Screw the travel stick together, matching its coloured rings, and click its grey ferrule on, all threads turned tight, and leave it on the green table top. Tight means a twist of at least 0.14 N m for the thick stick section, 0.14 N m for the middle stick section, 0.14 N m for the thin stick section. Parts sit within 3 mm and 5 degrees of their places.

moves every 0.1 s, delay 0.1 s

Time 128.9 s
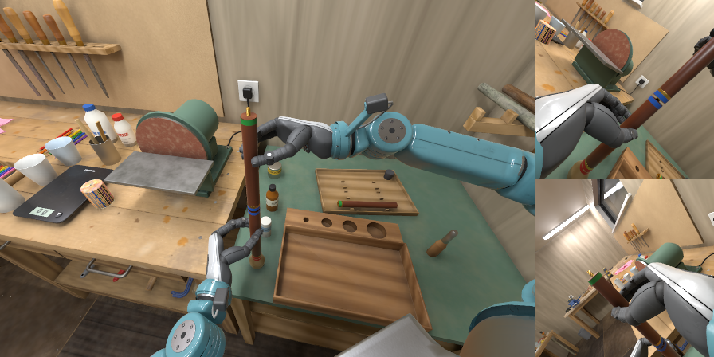C544 R494549318420514442441501581018t515529624i520561625m505563624e612553297 L491599316574508567567500426019t515472624i520438626m504437625e424608214 E478544

R500500500t501520494i500488496m499496499
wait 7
Rt501519494i500488496
Rt500509497i500494498m500498499
R500501501t500499500i499500500m500501500
Ri500501500
Rt500499500i500502500m500502500
Rt500499500i500502500m500503500
Rt500498500i500503500m500504500
Rt500495500i500507500m500506500 Lt498462482
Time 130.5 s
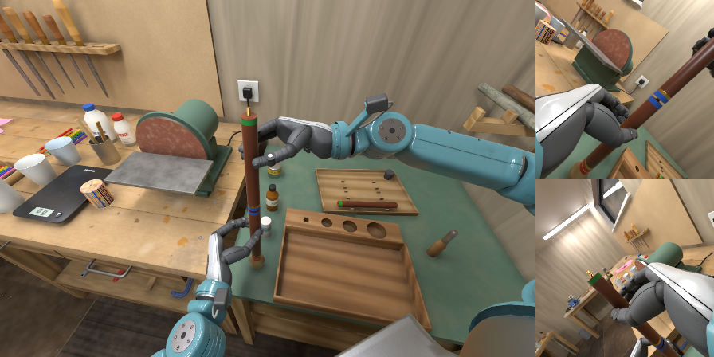C544 R494549318420514442441501581024t515526624i520564625m504565625e612553297 L491599316574508567567500426019t515472624i520438626m504437625e424608214 E478544

Rt500495500
Rt500497500i501504500
Rt501500500
Rt500501500
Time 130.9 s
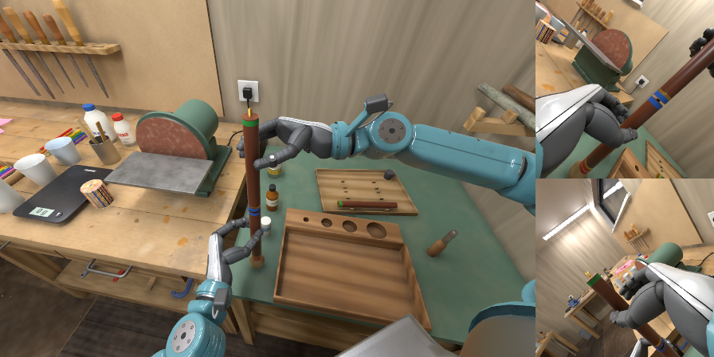C544 R494549318420514442441501581034t515521624i521571625m504571625e612553297 L492599315574508567567500426019t514472624i520438626m504438625e424608214 E478544

R500499501
hold
R500498501
R500497501502498498500
R499498501504495496500
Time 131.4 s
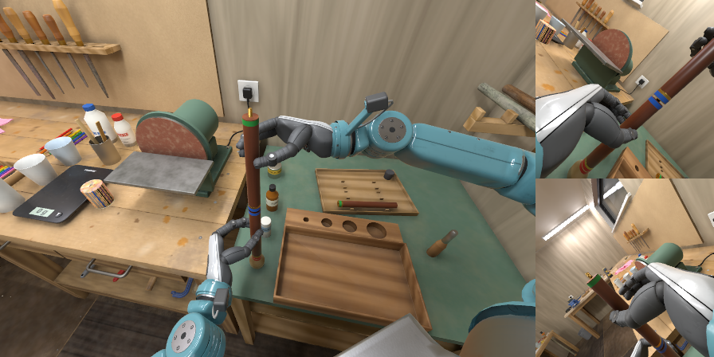C544 R494548318420514442441501581034t515522624i521571625m504571625e612553298 L492599315574508567567500426019t514472624i520438626m504438625e424608214 E478544

R498495502508488492500
R498488503513481488500
R497482504519474486500
R496480503525469484500
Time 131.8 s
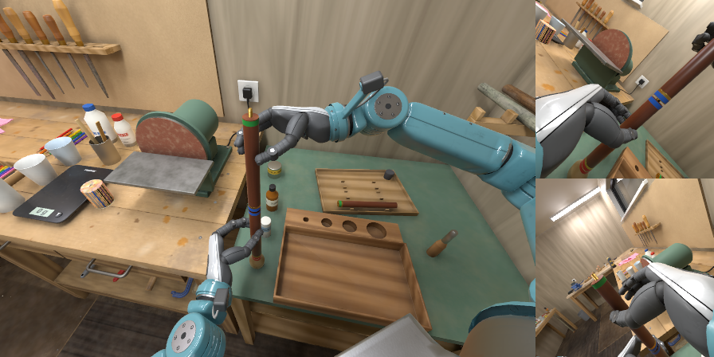C544 R494545318437533430425499567034t515522624i521571625m504571625e602553308 L492599315574508567567500426019t514472624i520438626m504438625e424608214 E478544

R496481501529466485500
R496484499531465488500e444472533
R496488497532465492500e450470524
R497491495533465496500
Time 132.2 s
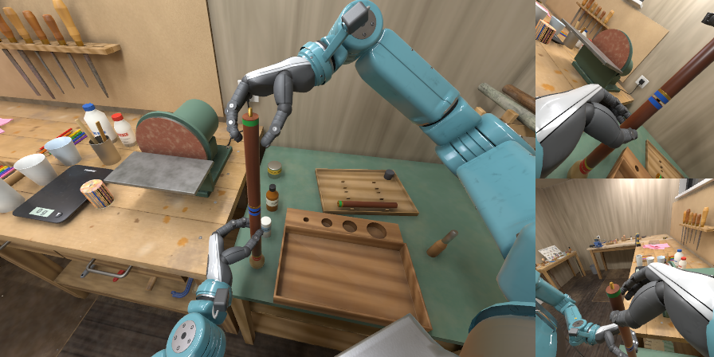C544 R494539319482572433402496521034t515522624i521571625m504571625e579543322 L492599315574508567567500426019t514472624i520438626m504438625e424608214 E478544

R498495495534466501500
R499497495533466505500
R501499495529468508500
R501500495525472509500
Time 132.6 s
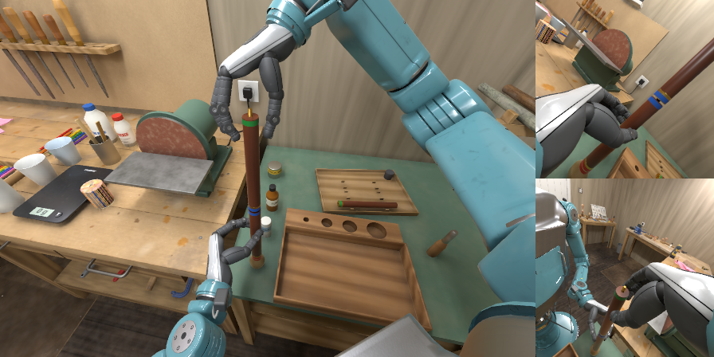C544 R494538318504595468403496476034t515522624i521571625m504571625e569537325 L492599315574508567567500426019t514472624i520438626m504438625e424608214 E478544

R501500497518480508500
R501500498511487506500
R501500500506493503500
hold
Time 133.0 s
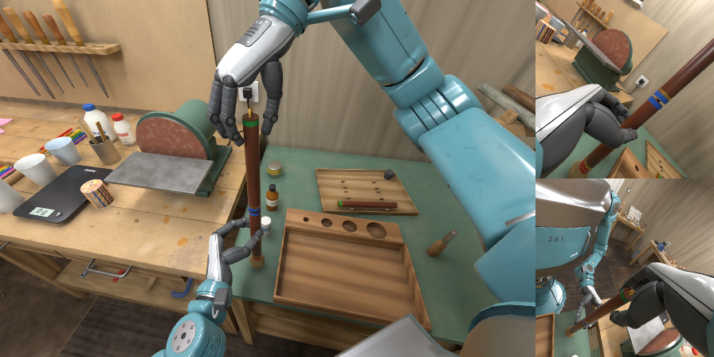C544 R494538318499600496416497446034t515522624i521571625m504571625e566537325 L492599315574508567567500426019t514472624i520438626m504438625e424608214 E478544

R500500500500499500500
hold
hold
R500500500t500501500
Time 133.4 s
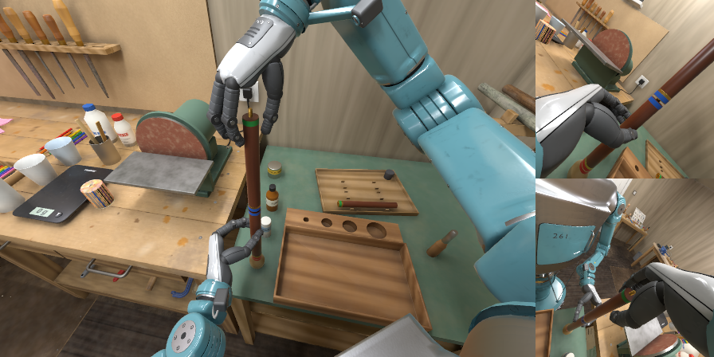C544 R494538317498600498418497443034t515522624i521571625m504571625e566537325 L492599315574508567567500426019t514472624i520438626m504438625e424608214 E478544

R499499496501501500500t500506500i500495500m500496500
R499498493502502500500
R499498495t500505500i500495500m500496500
R500500498500501499500t500505500i500495500m500496500
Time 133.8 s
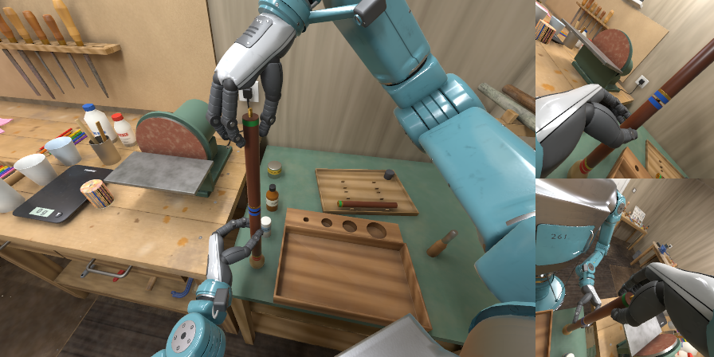C544 R494537316498600500417498444025t515527625i521566625m504568625e566536325 L492599315574508567567500426019t514472624i520438626m504438625e424608214 E478544

Rt500499500i500495500m500496500
R500500501500501500500t500499500i500495500m500496501
Ri500495500m500496501
R500500501500501500500i500494500m500495500
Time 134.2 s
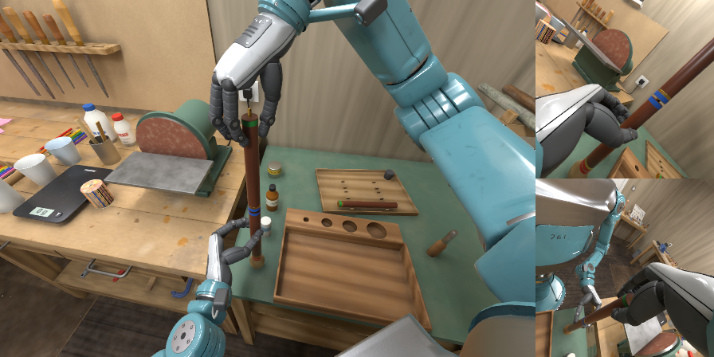C544 R494537315499600500416499445020t515527625i521561626m504563626e566536325 L492599315574508567567500426019t514472624i520438626m504438625e424608214 E478544

R500500500500501500500i500500499m500494500
R500500500500502500500i500501499m500494499
R500500501500505500500t501504499i500497499m500499499
R500501501500509500500t501512497i499492498m501498498
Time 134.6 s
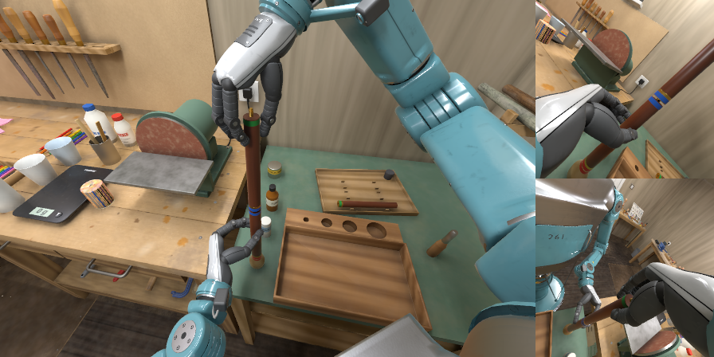C544 R494537315499600500414499449018t515526625i522559625m503558626e567536325 L492599315574508567567500426019t514472624i520438626m504438625e424608214 E478544

R499501500500518500500t501518495i499488497m501496497e516494497
R500500500499529500500m501495498
R500500501499540500500t503516496
R500500501499548500500m500494498
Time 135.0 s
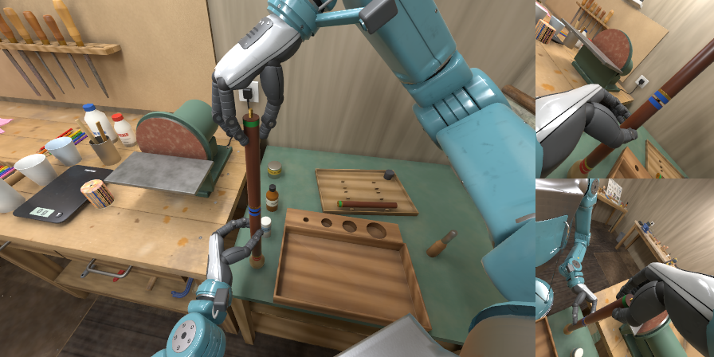C544 R494538315499600500402499478016t513528624i521557625m504559625e572534324 L492599316574508567567500426019t514472624i520438626m504438625e424608214 E478544

R499500501499551500500t504518495i499490496
R499501501499552500500t504520494i499488495m500493497
R499501501499552500500t504522494i499487495
R499500501499552500500t504523493
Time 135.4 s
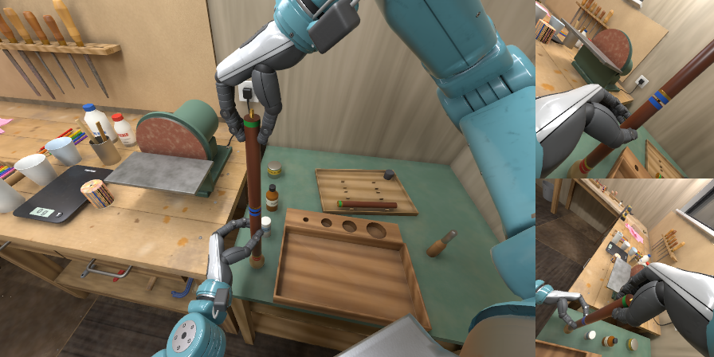C544 R494538316499600500419499558015t514528624i522557625m504559625e575524322 L492599315574508567567500426019t514472624i520439626m504438625e424608214 E478544

R499500500499552500500i498487495e479456494
R499501500499552500500t505522493m500493497e481439484
R501501501499552500500e478434476
R501500501499552500500e473437470
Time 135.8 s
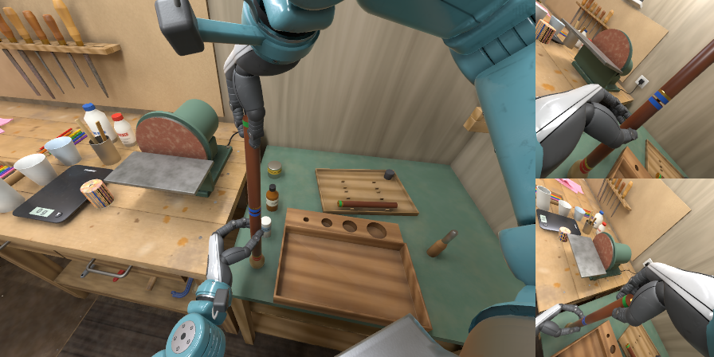C544 R493538316499600500481500598015t514528624i521557625m503559625e567501317 L492599315574508567567500426019t514472624i520439626m504438625e424608214 E478544

R501501501499552500500e468441464
R500501501499552500500e464447458
R500500501499553500500e461459460
R501500501499553500500
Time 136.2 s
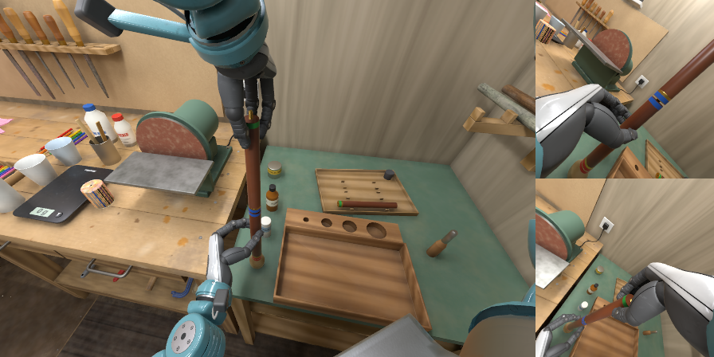C544 R494538316499600500555501584015t514528624i521558626m503559625e552480301 L492599315574508567567500426019t514472624i520439626m504438625e424608214 E478544

R500500501499552500500e464495488
R500501501499549500500e468498490
R500500500500540500500i499485494e475497488
R500500499500530500500
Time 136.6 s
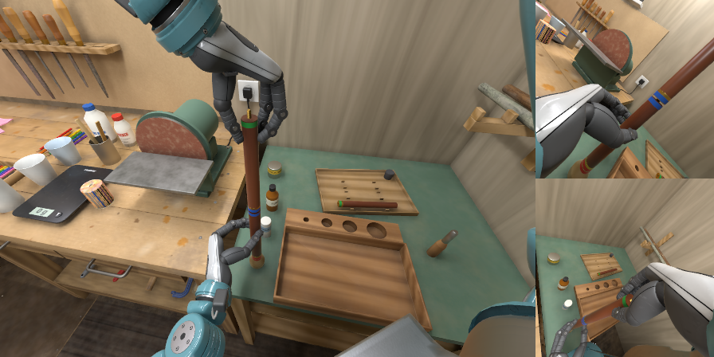C544 R494538316499600500596501528015t515528624i520558626m503558625e539477295 L491599315574508567567500426019t514472624i520439626m504438625e424608214 E478544

R501500500500516500500
Rt503516496i500489496m501495498
R500500500
hold
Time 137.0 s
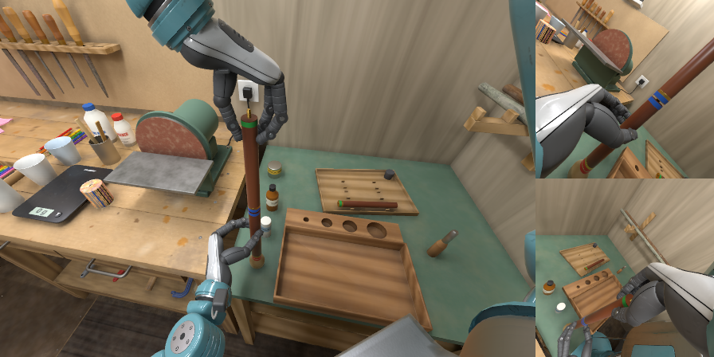C544 R494537316499600500599501514015t515528625i521558626m504558625e537478295 L491599315574508567567500426019t514472624i520439626m504438625e424608214 E478544

Rt502512497i500491497m500496498
R500500501499499500500t500504499i500497499m500499499
R500500501499497500500t500499500i499501500m500501500
R500500500500494500500t500499500i499501500m500501500
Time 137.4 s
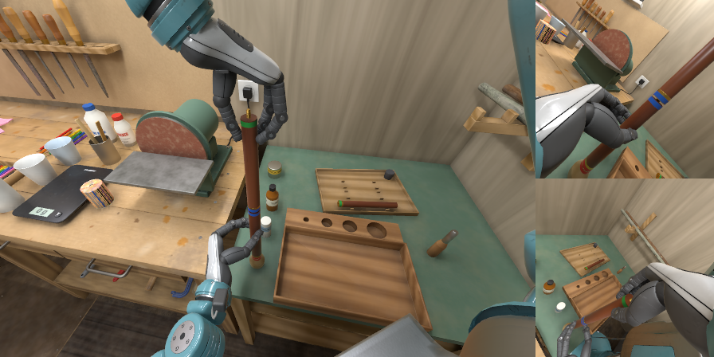C544 R494537316499600500599501516017t515527625i521559626m504559625e538478295 L491599315574508567567500426019t514472624i520439626m504438625e424608214 E478544

R500501500500491500500t500498500i499501500m500502500
R500501500500483500500t500498500i500502500m500502500
R499500501500473500500t500495500i500507500m500507500
R499500501501460501500t500494500i500513499m500510500e522494499
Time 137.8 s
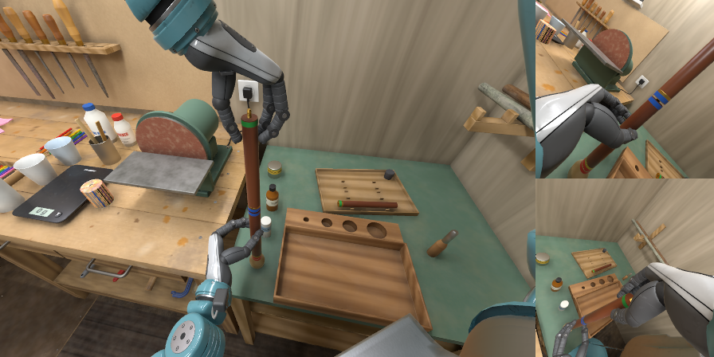C544 R494537316499600500591501541024t515524625i521563626m504563626e541477295 L492599315574508567567500426019t514472624i520439626m504438625e424608214 E478544

R499500500501451501500t500497500
R500500500500447500500t500500499i500505500
R500500500500446500500t500501500i501500500e543505510
R500501500500445500500t500501500i500498500
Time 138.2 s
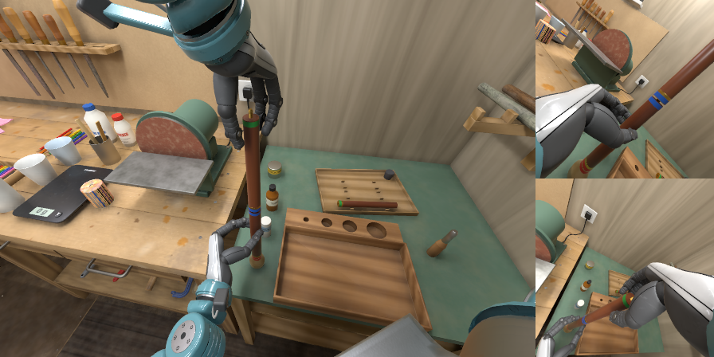C544 R494538316499600499538501592035t515521624i521573626m504571626e556477298 L492599315574508567567500426019t514472624i520439626m504438625e424608214 E478544

R499500500501445500500
R500500500501446500500e549526516
R500500500500446500500
R500501500500446500500
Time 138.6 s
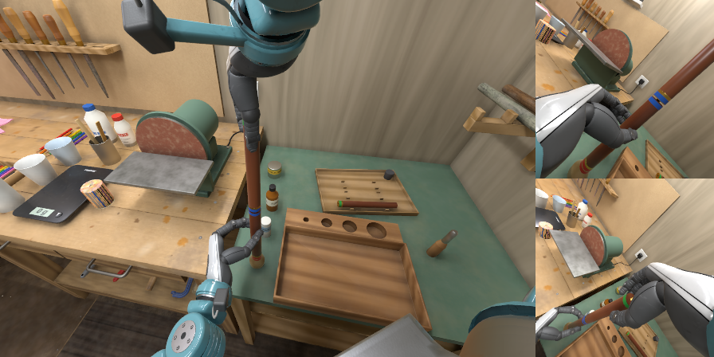C544 R493538316499600500469500595034t515522625i521571625m504571626e572484303 L492599315574508567567500426019t514472624i520439626m504438625e424608214 E478544

R500501500501446500500e536537513
R500500500501445500500
R500500500500445500500
R501501501500445500500
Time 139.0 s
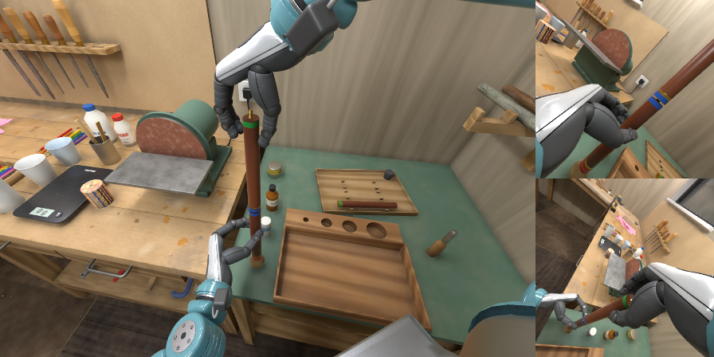C544 R493538315499600500406499535034t515522625i521571625m504571626e588503310 L492599315574508567567500426019t514472624i520439626m504438625e424608214 E478544

R501501501501445500500e491525516
R501501500501445500500
R500500500501447500500
R500500500500456501500e472510514
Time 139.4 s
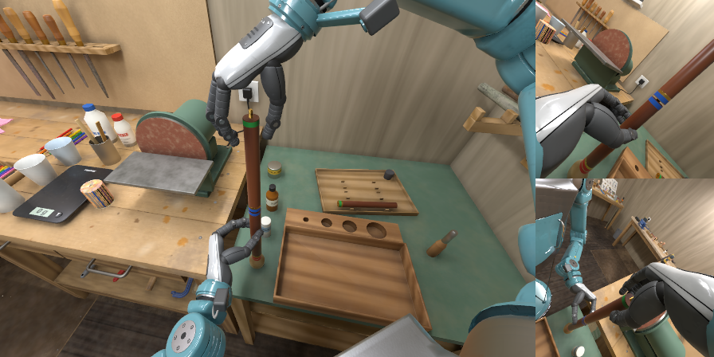C544 R494538315499600500409499458034t515522625i521571625m504571626e581513318 L492599315574508567567500426019t514472624i520439626m504438625e424608214 E478544

R500501500500468501500
R500500500501482500500
hold
hold
